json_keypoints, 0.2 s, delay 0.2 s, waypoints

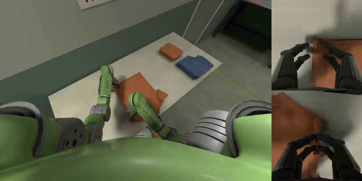R 267 21 80, -6 9 -99, -64 76 11, 0, tips 19 -9 144, 18 6 142, -18 8 143, -18 -8 143. L 522 209 29, -1 0 -100, 56 -83 0, 40, tips 18 28 147, 18 -28 147, -18 -28 147, -18 28 147. Base. Head 0 63. Camera 96 0 807, 45 0 -89, 0 -100 0
{"right": {"points": [273.8, 10.0, 199.7, 272.9, 13.8, 79.3, 260.2, 29.1, 81.6], "thumb": [18.6, -8.8, 143.7], "index": [18.4, 5.9, 142.3], "middle": [-18.4, 8.4, 143.1], "ring": [-18.4, -7.6, 143.2]}, "left": {"points": [522.7, 209.1, 149.2, 538.8, 184.0, 29.1, 505.2, 234.2, 29.3], "thumb": [18.2, 28.2, 146.9], "index": [18.4, -28.1, 146.7], "middle": [-18.4, -28.0, 146.8], "ring": [-18.4, 28.0, 146.6]}, "base": [0.0, 0.0, 0.000], "head": [-0.001, 1.098]}

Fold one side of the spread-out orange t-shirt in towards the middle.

{"right": {"points": [274.4, 9.3, 199.5, 273.1, 13.3, 79.1, 260.4, 28.6, 81.5], "thumb": [18.5, 16.5, 128.2], "index": [18.4, -27.8, 119.0], "middle": [-18.4, -26.4, 119.5], "ring": [-18.4, 27.3, 118.8]}, "left": {"points": [522.2, 208.4, 145.4, 539.4, 183.5, 25.4, 505.4, 233.4, 25.3], "thumb": [18.1, 28.3, 146.8], "index": [18.4, -28.2, 146.7], "middle": [-18.4, -28.1, 146.7], "ring": [-18.4, 28.1, 146.5]}, "base": [-0.1, -0.4, 0.001], "head": [-0.001, 1.093]}
